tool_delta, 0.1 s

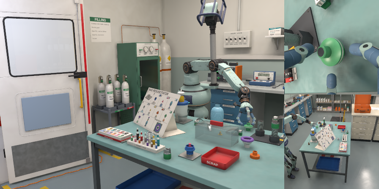R 706 510 1638, -16 68 -72, 14 74 66, 63, tips 0 -39 147, 34 20 147, -34 20 147. Base. Camera 1342, -1 18 98, 100 3 0

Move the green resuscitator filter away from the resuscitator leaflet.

R498499518500500500499t500500500i500500500m500500500 B500500500
